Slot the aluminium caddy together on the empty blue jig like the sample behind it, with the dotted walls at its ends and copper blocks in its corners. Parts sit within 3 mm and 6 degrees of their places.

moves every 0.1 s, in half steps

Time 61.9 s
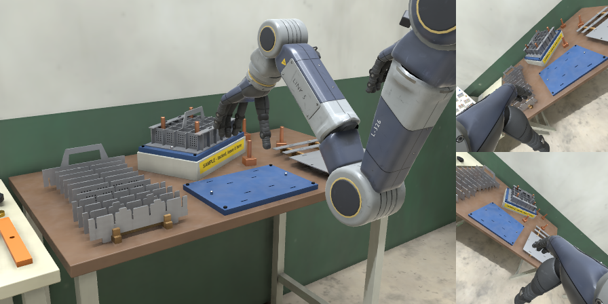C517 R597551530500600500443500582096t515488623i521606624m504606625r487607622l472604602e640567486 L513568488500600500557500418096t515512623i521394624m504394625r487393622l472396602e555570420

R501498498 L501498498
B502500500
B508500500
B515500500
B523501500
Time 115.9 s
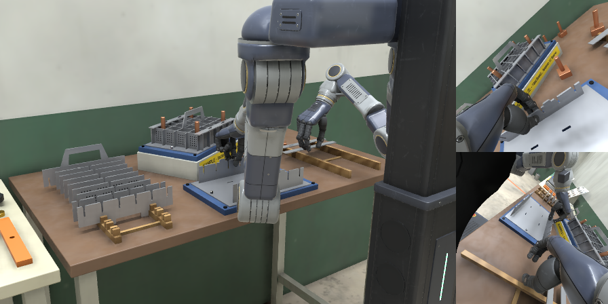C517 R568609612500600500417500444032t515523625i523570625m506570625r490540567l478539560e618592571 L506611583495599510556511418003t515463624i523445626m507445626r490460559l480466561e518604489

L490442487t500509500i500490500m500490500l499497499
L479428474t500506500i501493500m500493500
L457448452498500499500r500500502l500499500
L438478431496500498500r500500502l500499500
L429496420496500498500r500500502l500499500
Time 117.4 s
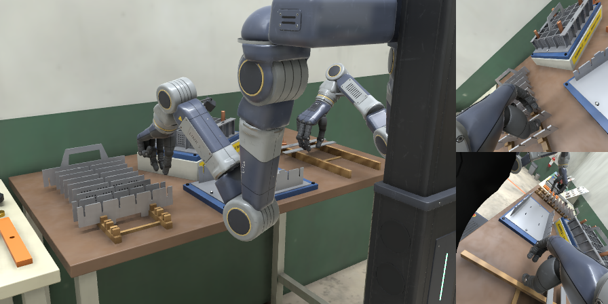C517 R568609612500600500417500444032t515523625i523570625m506570625r490540567l478539560e618592571 L458600531499600503556503417020t515471624i524436626m507436625r490460566l478461560e513606478

L430504423496498498500
L434510425496500498500
L442516432496500498500
L462524456
L484530480
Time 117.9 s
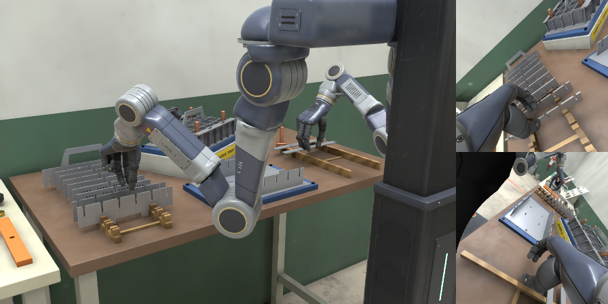C517 R568609612500600500417500444032t515523625i523570625m506570625r490540567l478539560e618592571 L442603513501600500557500418020t515471624i524436626m507436625r490460566l478461560e508605479

L496520494
hold
hold
hold
hold
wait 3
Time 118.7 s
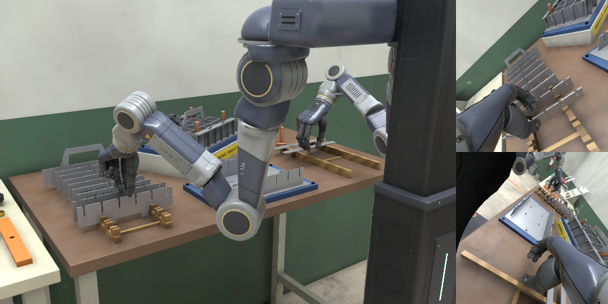C517 R568609612500600500417500444032t515523625i523570625m506570625r490540567l478539560e618592571 L442606512500600500557500418020t515471624i524436626m507436625r490460566l478461560e509605478

L501512498t500496501i500506500m499505500
L501526498i500507500
L503530499t500495500i500507499m500506500
L503526499t500494499i500507499m500506499
L501516498t500494500i500506500m500505500
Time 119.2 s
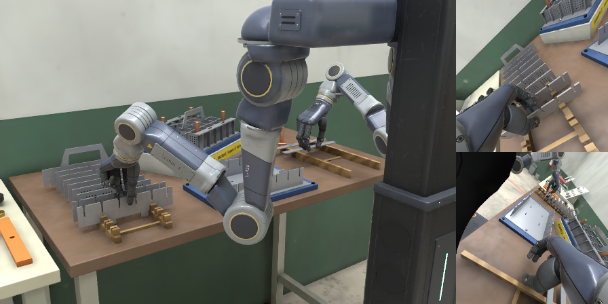C517 R568609612500600500417500444032t515523625i523570625m506570625r490540567l478539560e618592571 L442612513500600500557500418005t515465624i524445625m506444625r490460566l478461560e513606475

Lt500495500i500505500m500505500
L501500498t500496500i500504500m500505500
Lt501493497i499505498m500503498l500500499
Lt503477490i496512495m499509494r500500498l501500498
Lt505464481i494518491m499515490r500500497l501500497
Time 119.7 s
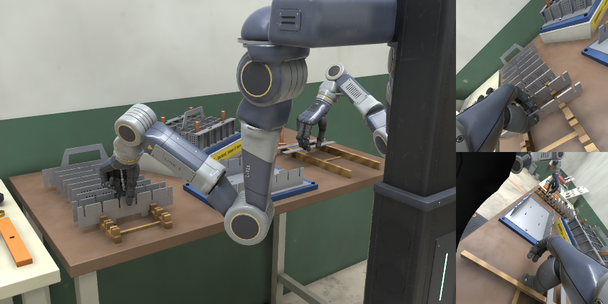C517 R568609612500600500417500444032t515523625i523570625m506570625r490540567l478539560e618592571 L442613513500600500557500418000t515460624i524448626m506447624r490460565l479461559e513607475

Lt506461477i494520489m498517489
Lt506462478i494521489m499517490r500500497l501499497
Lr500500497
Ll501499497
Lr500500497l500500498
hold
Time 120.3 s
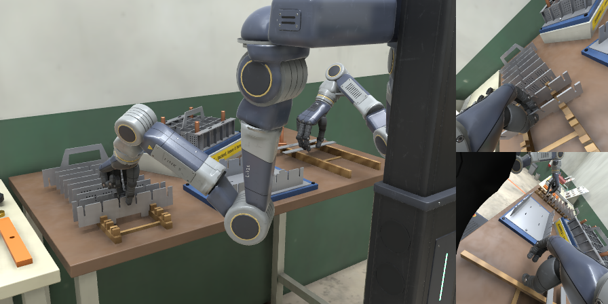C517 R568609612500600500417500444032t515523625i523570625m506570625r490540567l478539560e618592571 L442613513500600500557500418000t515459624i524448625m507448624r490460560l479460554e513607475

Lr500499497l500500498
hold
L503498499
Lr500499498l500499499
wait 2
Lr499499500l502502504
hold
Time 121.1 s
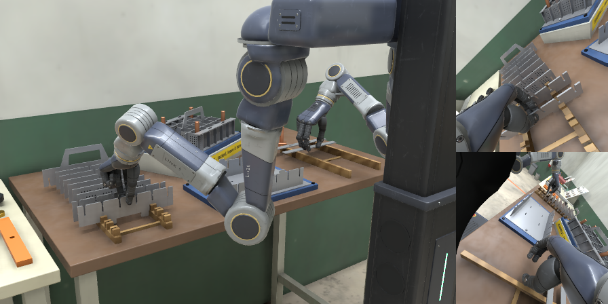C517 R568609612500600500417500444032t515523625i523570625m506570625r490540567l478539560e618592571 L442613513500600500557500418000t515459624i524448625m507448624r490458557l479461553e514607475

Ll502502504
Ll502502504
Lr500500499
Ll502502504
hold
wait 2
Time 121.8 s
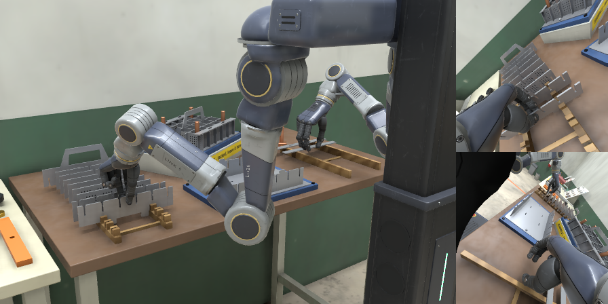C517 R568609612500600500417500444032t515523625i523570625m506570625r490540567l478539560e618592571 L442613513500600500557500418000t515459624i524448625m507448624r490458557l481464560e514607475

L502482496
L502460496
L503428499
L509408504
L535418519
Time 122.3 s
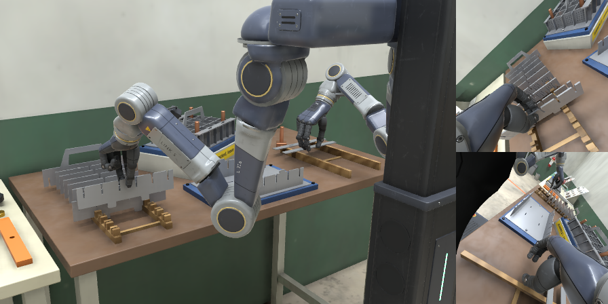C517 R568609612500600500417500444032t515523625i523570625m506570625r490540567l478539560e618592571 L443599513500600500557500418000t515459624i524448625m507448624r490458557l481464560e505604481

L566442534498500499500
L585470546496500498500
L593490552497500497500
L598498552
L596498551499502497500
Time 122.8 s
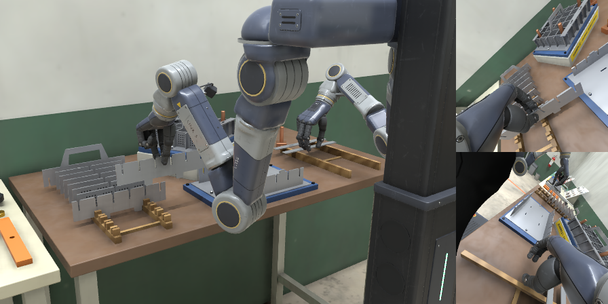C517 R568609612500600500417500444032t515523625i523570625m506570625r490540567l478539560e618592571 L465591526501600498557498418000t515459624i524448625m507448624r490458557l481464560e509605482

L595500553499502497500
L595500553499500497500
L595498553499500497500
L593498552499500497500
L585500546499500497500e533496529
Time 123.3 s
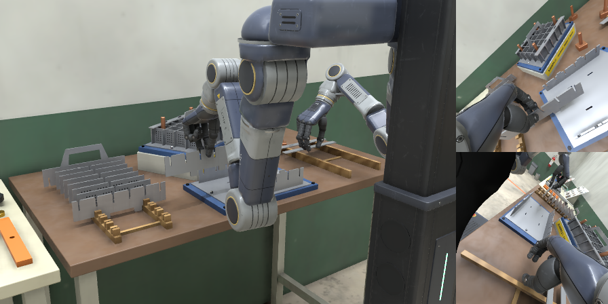C517 R568609612500600500417500444032t515523625i523570625m506570625r490540567l478539560e618592571 L491591540503600497557496418000t515459624i524448625m507448624r490458557l481464560e514605484

L576500541499502497500e551494534
L576498541499502497500e551492532
L585498545499500497500e548488531
L590502549499500497500e547488526
L585512546499502497500e539490516
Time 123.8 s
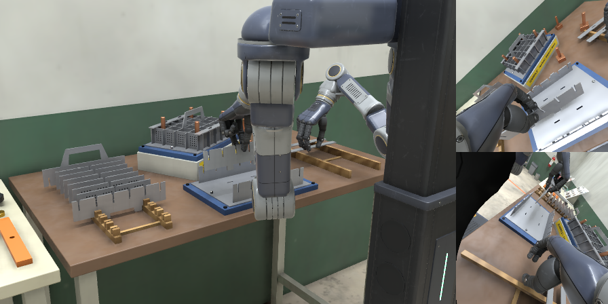C517 R568609612500600500417500444032t515523625i523570625m506570625r490540567l478539560e618592571 L513592553505600495556493418000t515459624i524448625m507448624r490458557l481464560e528603492

L568524535
L538536518
L513546505
L501548498
L500542496
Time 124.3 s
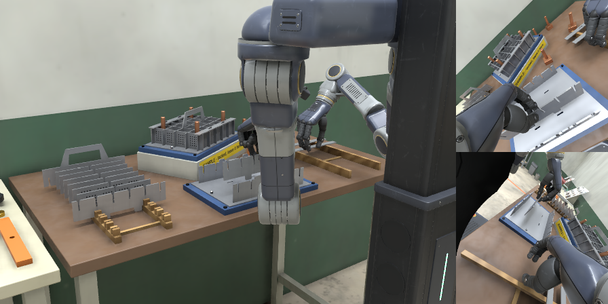C517 R568609612500600500417500444032t515523625i523570625m506570625r490540567l478539560e618592571 L523602559505600494556492417000t515459624i524448625m507448624r490458557l481464560e529605486

L500534496500500500500
L501524498
L501514498
L499506497
hold
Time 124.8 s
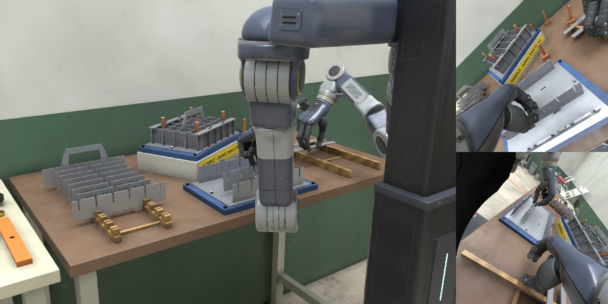C517 R568609612500600500417500444032t515523625i523570625m506570625r490540567l478539560e618592571 L523608559505600494556492417000t515459624i524448625m507448624r490458557l481464560e528606481

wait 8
L499498497
hold
hold
L499500497498498499500
L497500497
L497500497498498499500
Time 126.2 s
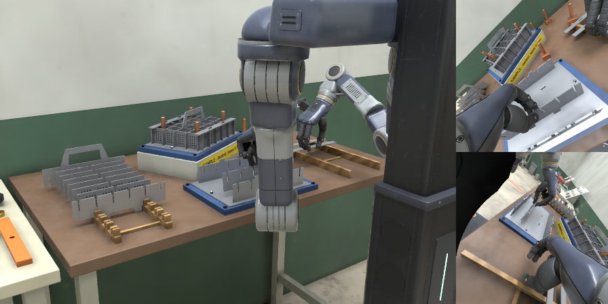C517 R568609612500600500417500444032t515523625i523570625m506570625r490540567l478539560e618592571 L523608558506600493556491418000t515459624i524448625m507448624r490458557l481464560e528606481

L497500497496498498500
L498500499496498498500
L499500497
L499500497498500499500
L499502497
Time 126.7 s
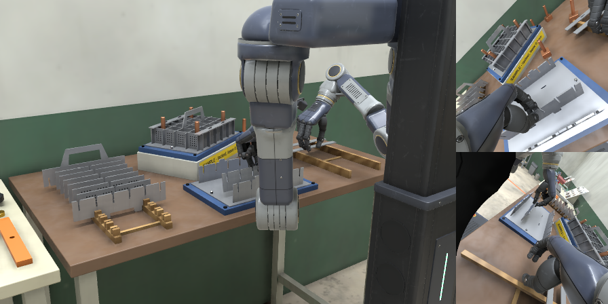C517 R568609612500600500417500444032t515523625i523570625m506570625r490540567l478539560e618592571 L522609558507599491557489419000t515459624i524448625m507448624r490458557l481464560e528606483

L497502501
L497500503
L497500503
L497500501502500501500
L500502494508500506500
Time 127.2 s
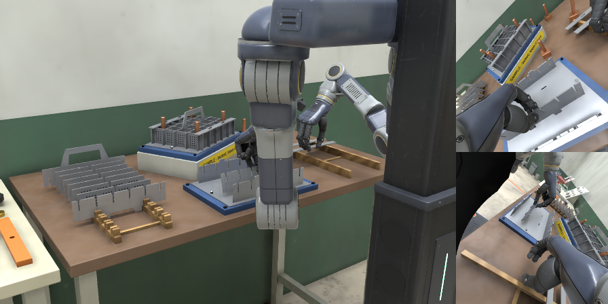C517 R568609612500600500417500444032t515523625i523570625m506570625r490540567l478539560e618592571 L522609559507599491557489419000t515459624i524448625m507448624r490458557l481464560e528605483

L506504485515500511500
L510510482517500511500
L509514484514500508500
L507510488508500506500
L503504493505500504500
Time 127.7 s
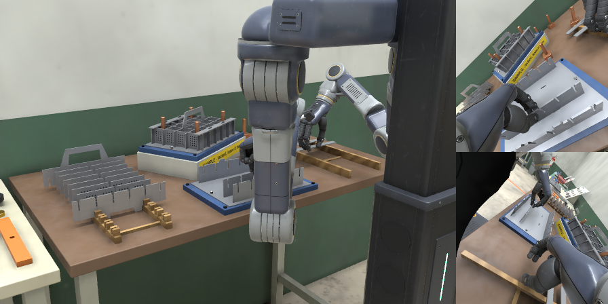C517 R568609612500600500417500444032t515523625i523570625m506570625r490540567l478539560e618592571 L523612557498600503558503418000t515459624i524448626m507447625r490458557l481464560e525607472

hold
hold
L500500496
hold
hold
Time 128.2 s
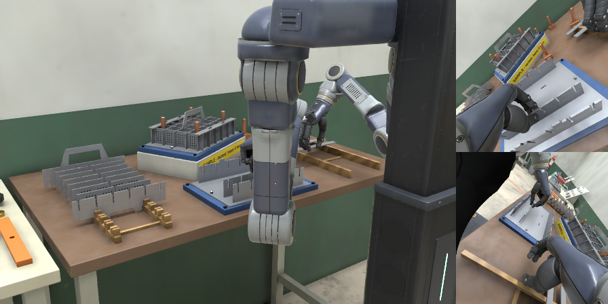C517 R568609612500600500417500444032t515523625i523570625m506570625r490540567l478539560e618592571 L523612557497600504558505418000t515459624i524448626m507447625r490458557l481464560e524607471

Lt504471485i495516492m498513492l500501501
L499502497t501490496i498506498m499505498
Lt500501500i499499500m499499500l500499500
Lt499501500i497497500m499497500l500499499
Lt499502500i499496500m500497500
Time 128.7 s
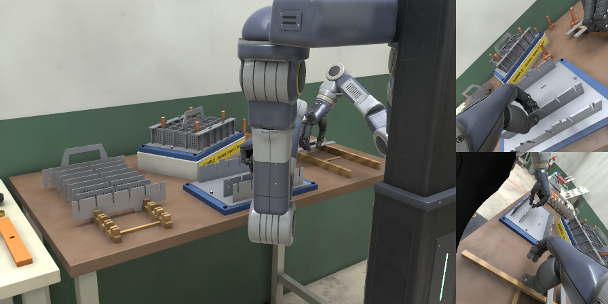C517 R568609612500600500417500444032t515523625i523570625m506570625r490540567l478539560e618592571 L523612557497600504558504418001t516462624i525446626m507445625r490458556l480464560e525607471

Lt500503500i500496500m500496500
Lt499510500i499490500m500491500r500500503l500499500
Lt499507500r500501504l500498500
Li499494500m500495501r500502507l500498499
Ll500498500
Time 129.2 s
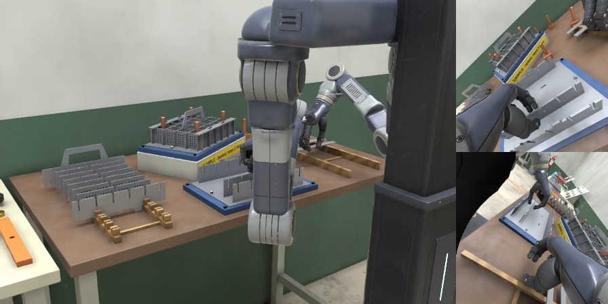C517 R568609612500600500417500444032t515523625i523570625m506570625r490540567l478539560e618592571 L523613557498600503558504418018t515470624i524436626m507437625r490459560l479463559e524607471

Lr500501505
Lm499500500r500500502
L501494498r500500502l500499500
L502480496
L498466495
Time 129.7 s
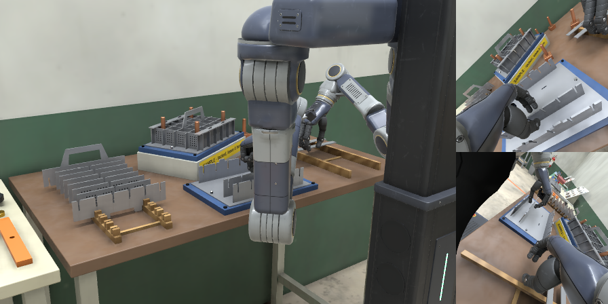C517 R568609612500600500417500444032t515523625i523570625m506570625r490540567l478539560e618592571 L523610557498600504558504418018t515470624i523436626m506436625r490460565l479461560e525607472

L486444492
L469430485
L442448473
L418480463498500499500
L405498458
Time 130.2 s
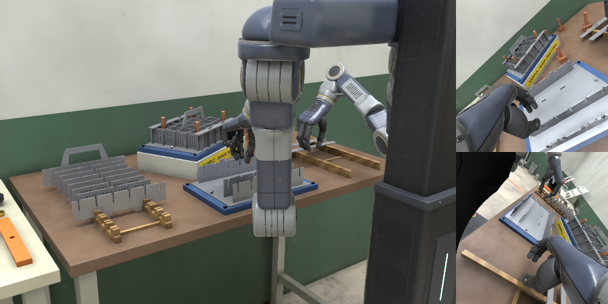C517 R568609612500600500417500444032t515523625i523570625m506570625r490540567l478539560e618592571 L509599551498600503558504418018t515470624i523436626m506436625r490460566l479461560e526607477

L401500456
L403500457498500499500
L405502458
L404502460
L405502458500500500500
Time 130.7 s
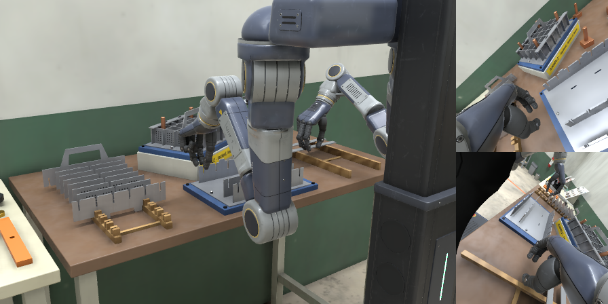C517 R568609612500600500417500444032t515523625i523570625m506570625r490540567l478539560e618592571 L483599540499600502557502418018t515470624i523436626m506436625r490460566l479461560e524607474

L405502458
L403502457498500499500
L403502457e478490552
L405500458
L405500458
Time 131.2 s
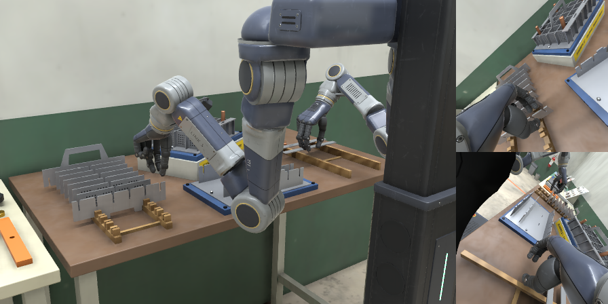C517 R568609612500600500417500444032t515523625i523570625m506570625r490540567l478539560e618592571 L456600529500600501557501418018t515470624i523436626m506436625r490460566l479461560e518605485

L405502458498500499500
L410510460
L420518464
L449526476499500502500
L479528489
